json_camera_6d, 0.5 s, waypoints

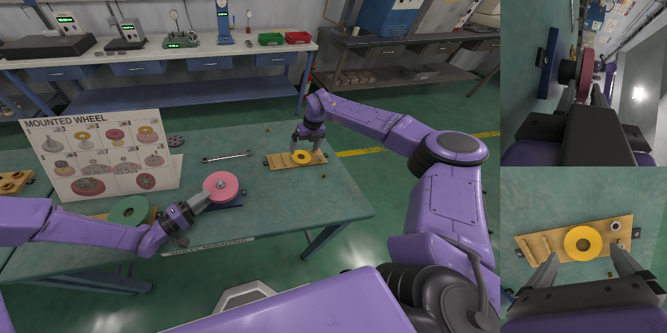R 229 -76 734, 1 64 77, 98 -14 11, 94. L -146 104 587, 73 -53 43, 0 -64 -77, 32. Base. Head -14 50. Camera 586, 0 -64 -77
{"right": {"position": [0.229, -0.076, 0.734], "rotation": [-0.176, -0.756, 0.631, 0.984, -0.139, 0.108], "gripper": 0.094}, "left": {"position": [-0.146, 0.104, 0.587], "rotation": [-0.681, -0.564, 0.467, -0.002, -0.636, -0.771], "gripper": 0.032}, "base": [0.000, 0.000, 0.000], "head": [-0.251, 0.879]}

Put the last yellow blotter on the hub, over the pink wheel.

{"right": {"position": [0.228, -0.063, 0.752], "rotation": [-0.176, -0.756, 0.631, 0.984, -0.139, 0.108], "gripper": 0.094}, "left": {"position": [-0.164, 0.117, 0.577], "rotation": [-0.681, -0.564, 0.468, -0.003, -0.636, -0.771], "gripper": 0.032}, "base": [0.000, 0.000, 0.000], "head": [-0.251, 0.879]}
